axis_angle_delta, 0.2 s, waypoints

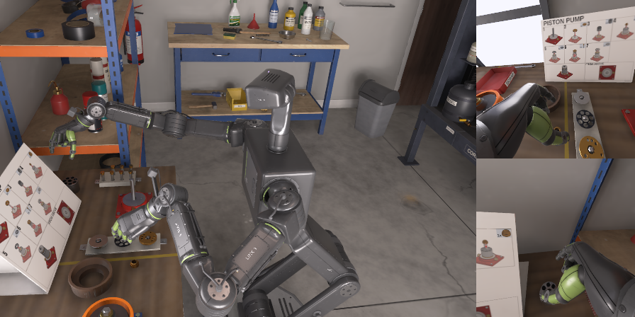R 756 -293 173, 23 40 -89, 86 -51 0, 49, tips 15 3 125, 15 90 125, 6 44 75, -10 40 66, -21 39 60. L 493 114 138, 16 -43 -89, -93 -37 1, 47, tips 15 -4 125, 15 -89 125, 6 -43 74, -10 -40 66, -22 -39 59. Base. Camera 370 1039 992, -18 -82 -54, -98 17 6

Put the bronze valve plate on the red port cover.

right position: 0.0 0.0 0.0; gripper: 4.9; thumb: 0.0 0.0 0.0; index: 0.0 0.0 0.0; middle: 0.1 0.0 0.0; ring: 0.0 -0.1 0.0; little: 0.0 0.0 0.0
left position: -1.7 -2.8 -2.5; rotation: -0.02 -0.02 1.00 1.1; gripper: 4.7; thumb: 0.0 0.0 0.0; index: 0.0 0.0 0.0; middle: 0.0 0.0 0.0; ring: 0.0 0.0 0.0; little: 0.1 0.0 0.0
